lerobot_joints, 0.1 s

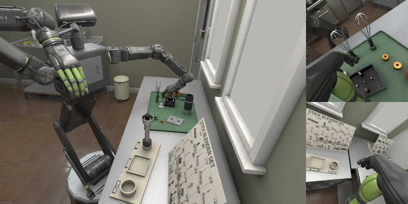R joints 2 137 28 116 120 -62 44, 392 -243 443, 0 0 -100, 100 0 0, 96, tips 15 -12 123, 21 106 124, 4 106 125, -13 107 122, -28 104 102. L joints 91 70 -117 74 111 -100 -145, 322 505 62, -8 15 -99, 86 51 0, 91, tips 15 6 124, 24 -100 126, 6 -100 125, -10 -41 66, -21 -39 60. Torso joints 445. Base. Camera 953 -516 721, -53 68 -51, 78 63 3
{"right_j1.pos": 2.3, "right_j2.pos": 136.8, "right_j3.pos": 28.4, "right_j4.pos": 116.2, "right_j5.pos": 119.7, "right_j6.pos": -61.7, "right_j7.pos": 44.1, "right_grip.pos": 100, "right_thumb_x.pos": 14.9, "right_thumb_y.pos": -12.0, "right_thumb_z.pos": 123.1, "right_index_x.pos": 21.1, "right_index_y.pos": 105.6, "right_index_z.pos": 124.2, "right_middle_x.pos": 3.9, "right_middle_y.pos": 106.3, "right_middle_z.pos": 125.3, "right_ring_x.pos": -12.5, "right_ring_y.pos": 106.7, "right_ring_z.pos": 121.6, "right_little_x.pos": -28.2, "right_little_y.pos": 104.4, "right_little_z.pos": 102.2, "left_j1.pos": 90.7, "left_j2.pos": 69.6, "left_j3.pos": -117.0, "left_j4.pos": 74.4, "left_j5.pos": 110.6, "left_j6.pos": -100.4, "left_j7.pos": -145.1, "left_grip.pos": 95, "left_thumb_x.pos": 14.6, "left_thumb_y.pos": 6.5, "left_thumb_z.pos": 124.1, "left_index_x.pos": 24.0, "left_index_y.pos": -100.0, "left_index_z.pos": 125.5, "left_middle_x.pos": 6.4, "left_middle_y.pos": -100.0, "left_middle_z.pos": 125.2, "left_ring_x.pos": -9.7, "left_ring_y.pos": -40.6, "left_ring_z.pos": 65.8, "left_little_x.pos": -21.1, "left_little_y.pos": -38.7, "left_little_z.pos": 59.8, "t1.pos": 445.3, "forward.pos": 0.0, "left.pos": 0.0, "turn_left.pos": 0.0}

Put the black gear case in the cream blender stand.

{"right_j1.pos": 2.3, "right_j2.pos": 136.8, "right_j3.pos": 28.4, "right_j4.pos": 116.2, "right_j5.pos": 119.7, "right_j6.pos": -61.7, "right_j7.pos": 44.1, "right_grip.pos": 100, "right_thumb_x.pos": 14.9, "right_thumb_y.pos": -12.0, "right_thumb_z.pos": 123.1, "right_index_x.pos": 21.1, "right_index_y.pos": 105.6, "right_index_z.pos": 124.3, "right_middle_x.pos": 3.9, "right_middle_y.pos": 106.3, "right_middle_z.pos": 125.3, "right_ring_x.pos": -12.6, "right_ring_y.pos": 106.7, "right_ring_z.pos": 121.6, "right_little_x.pos": -28.2, "right_little_y.pos": 104.3, "right_little_z.pos": 102.2, "left_j1.pos": 88.3, "left_j2.pos": 68.5, "left_j3.pos": -117.0, "left_j4.pos": 73.0, "left_j5.pos": 110.8, "left_j6.pos": -98.3, "left_j7.pos": -146.0, "left_grip.pos": 95, "left_thumb_x.pos": 14.7, "left_thumb_y.pos": 6.3, "left_thumb_z.pos": 124.2, "left_index_x.pos": 23.9, "left_index_y.pos": -100.1, "left_index_z.pos": 125.5, "left_middle_x.pos": 6.4, "left_middle_y.pos": -100.2, "left_middle_z.pos": 125.1, "left_ring_x.pos": -9.8, "left_ring_y.pos": -40.7, "left_ring_z.pos": 65.8, "left_little_x.pos": -20.8, "left_little_y.pos": -38.7, "left_little_z.pos": 59.8, "t1.pos": 445.3, "forward.pos": 0.0, "left.pos": 0.0, "turn_left.pos": 0.0}
